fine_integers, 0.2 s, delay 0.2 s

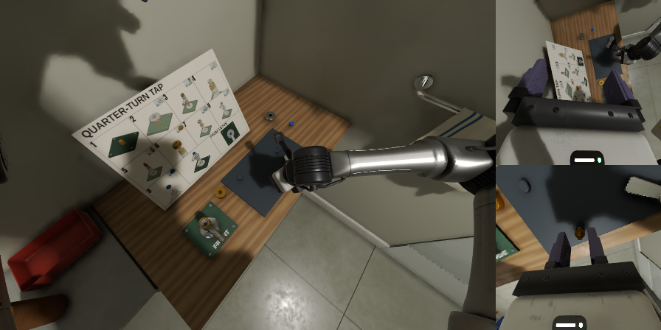R 439 -119 78, 29 17 -94, 50 -86 0, 31. L 530 104 518, 48 -54 -70, -87 -42 -27, 94. Base. Head -4 62. Camera 225 -5 572, 47 -4 -88, -8 -100 0
43899,-11908,7790,-29040,-7834,-5046,3118,53016,10363,51773,22396,-15738,11291,9400,0,0,0,-769,10745

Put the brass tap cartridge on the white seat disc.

44307,-11690,5389,-29384,-6941,-5223,3118,53014,10357,51780,22392,-15738,11294,9400,-4,4,0,-740,10734
